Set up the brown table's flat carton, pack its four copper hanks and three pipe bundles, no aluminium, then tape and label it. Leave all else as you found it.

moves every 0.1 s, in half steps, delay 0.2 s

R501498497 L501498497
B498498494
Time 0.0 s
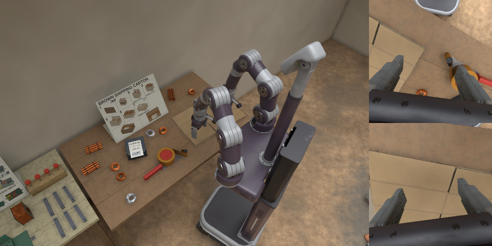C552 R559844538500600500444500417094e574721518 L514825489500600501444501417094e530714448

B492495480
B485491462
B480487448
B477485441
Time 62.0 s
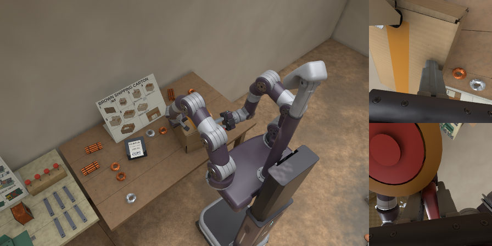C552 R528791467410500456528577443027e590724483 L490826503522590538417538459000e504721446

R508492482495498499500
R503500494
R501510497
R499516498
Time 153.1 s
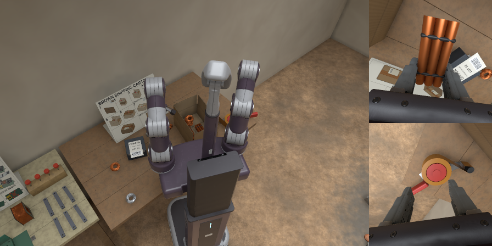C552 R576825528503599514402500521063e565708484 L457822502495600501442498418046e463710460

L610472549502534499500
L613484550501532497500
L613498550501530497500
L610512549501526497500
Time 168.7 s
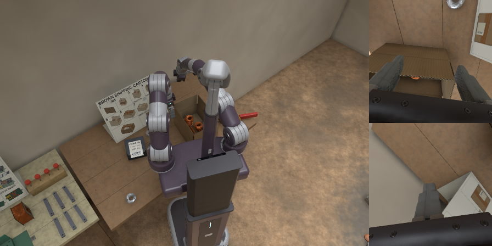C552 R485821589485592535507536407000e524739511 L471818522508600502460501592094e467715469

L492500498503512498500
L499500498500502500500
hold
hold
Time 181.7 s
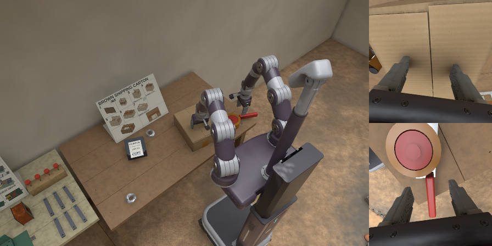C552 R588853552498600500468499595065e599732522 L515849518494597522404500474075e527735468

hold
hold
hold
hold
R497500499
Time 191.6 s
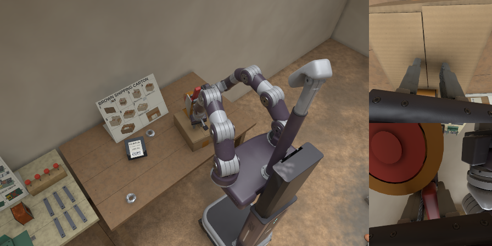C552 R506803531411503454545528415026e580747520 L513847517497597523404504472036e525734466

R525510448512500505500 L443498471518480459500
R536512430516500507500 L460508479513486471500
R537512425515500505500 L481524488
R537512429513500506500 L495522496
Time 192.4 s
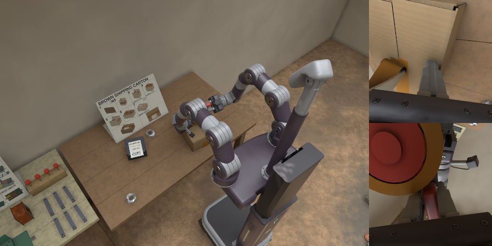C552 R517805509410503457539550422026e583740514 L498848509523590538416538460000e507740455

R536518430512498505500
R536518430512498505500
R536518430512498505500
R536518430513498506500
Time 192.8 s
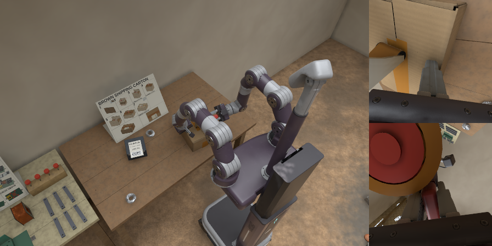C552 R524808494410503457535562430027e583738510 L498848509523590538416538460000e507740455

R536520430513496506500
R536520430512498505500
R534520431510498506500
R529512439506498503500
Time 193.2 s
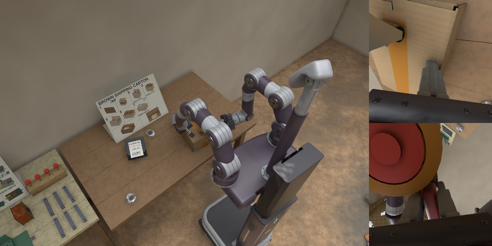C552 R532812480410502457531572438027e583741507 L498848509523590538417538460000e507740455

R524502451
R517496467494498497500
R510496478490498494500
R503500489
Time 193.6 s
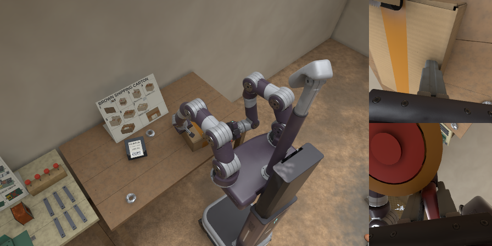C552 R538813468410503457530576442026e581744504 L498848509523590538417538460000e507740455

R501508495501500502500
R501514497504500502500
R501518497505500501500
R500520500513500506500
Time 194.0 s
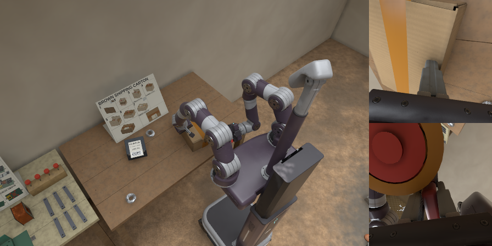C552 R539814466410502456531573439026e580746503 L498848509523590538417538460000e507740455

R499524503520500511500
R497514502523500512500
R497498502526502513500
R497506502520502511500
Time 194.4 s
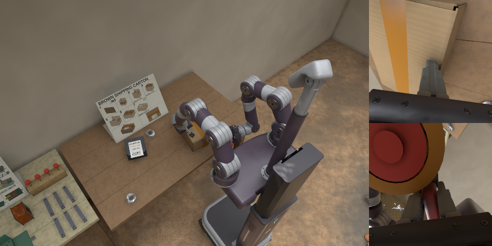C552 R539819466410502456528579446027e579751505 L498848509523590538417538460000e507740455

R498526504514500508500
R498538504510500506500
R498538504
R493522509501502502500
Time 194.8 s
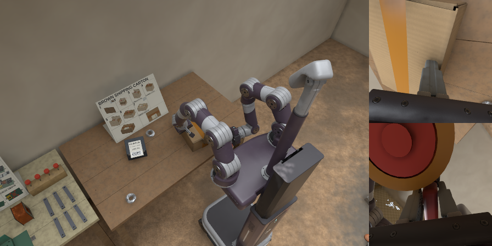C552 R539823466410502456524585454030e578755505 L498848509523590538416538460000e507740455

R491500517494502497500
R489486520489502493500
R489484520487500494500
R487482521484500493500
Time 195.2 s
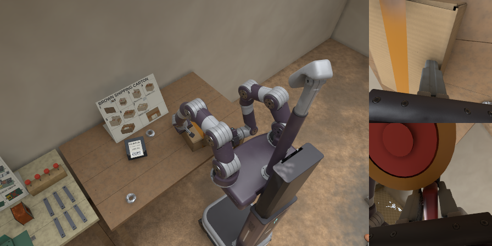C552 R538827468410502457526583451030e578760506 L498848509523590538417538460000e507740455

R486478527481502491500
R486478527481502491500
R486482524483502491500
R490488515491502496500
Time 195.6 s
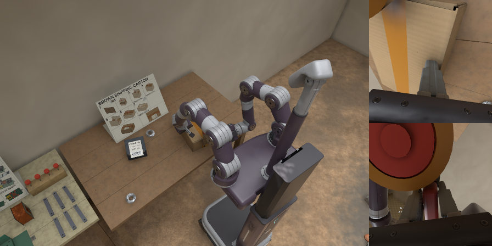C552 R535823473410503456533570437029e579754508 L498848509523590538417538460000e507740455

hold
hold
R506498487500500500500
R513496471497500499500
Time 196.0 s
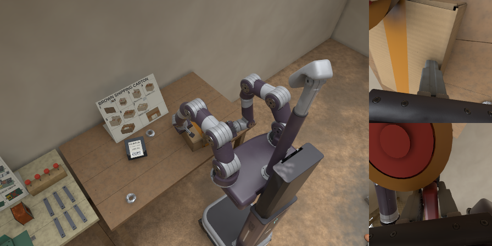C552 R534822476410503456536564432029e579751509 L498848509523590538417538460000e507740455

R516486465495500499500
R516478468495500499500e495486491 Le501506502
R509482481
hold
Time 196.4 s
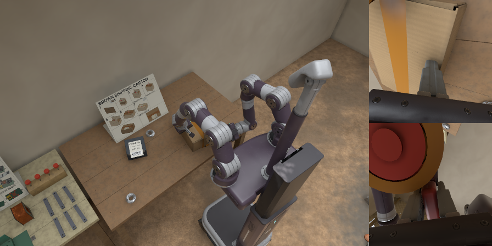C552 R537820470410503456537560429026e579751507 L498848509523590538417538460000e507740455

hold
hold
R503476494 L499492498
R506454487503500501500 L499474498
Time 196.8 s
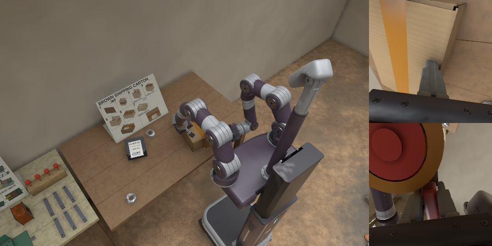C552 R537818469410503456537560429026e578750506 L498848509523590538417538460000e507740455

R509444483 L502456499
R504446491504500502500 L499448491499500503500
R473456532513506502500 L480450458493492509500
R444460575522514498500 L459454422486482515500
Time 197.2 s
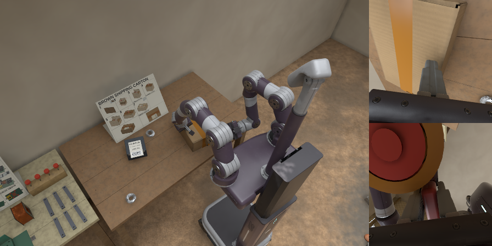C552 R538810467410504456537560429026e581741503 L497842508522590538416538460000e509736453

R451438582517526485500 L447454406481478518500
R476414570505536474500 L446456400479476519500
R494408557500544468500e606376373 L449456398478476518500e508468474
R501426553500550465500 L451454397475474517500
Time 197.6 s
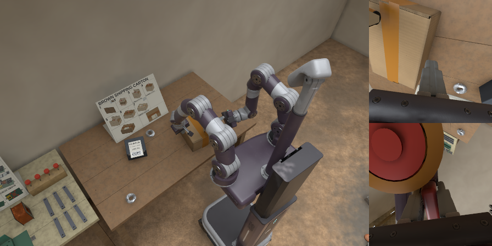C552 R529799481406516469534564431026e587724496 L488832492508595531419524446000e511724444

R494486545503552466500 L451454397474472515500
R486552539506548464500 L451458406475474512500
R479594540508542458500 L466476441482484508500
R481606546508538451500
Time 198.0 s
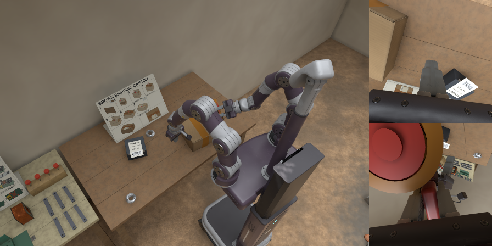C552 R528791491409541503523556421026e605705472 L479822470493599515430506429000e514714433

R499584549503532445500
R520554551493528441500
R531532556481526444500
R530534563472526445500
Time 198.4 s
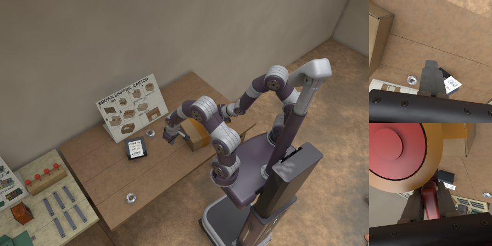C552 R525811502434571526522550416026e594709472 L475821465490599509433500426000e515712431

R529558569469526447500 L502498499
R529582569468526449500
R528578555469524447500
R524556537474518448500
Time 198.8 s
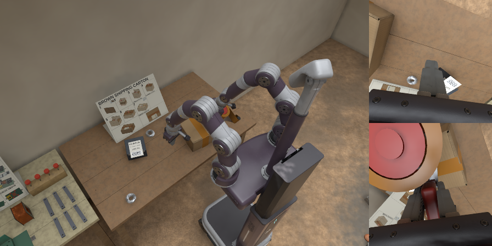C552 R531819513468593518520526405026e586711480 L475821465490599509433500426000e515712431

R516526519485510467500
hold
hold
hold
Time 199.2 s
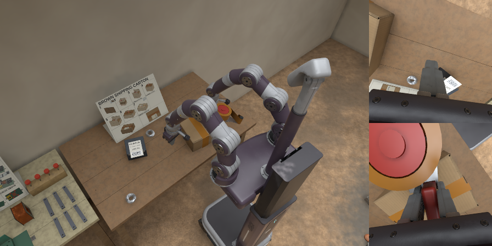C552 R535833522502600500511500401026e573723492 L475821465490599509433500426000e515711431

R503498501501500497500
hold
hold
L503498501
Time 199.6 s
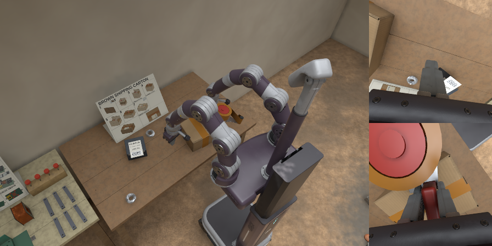C552 R535833522502600501511501401026e573724493 L475821465490599509433500426000e515711431

hold
hold
hold
B500500501
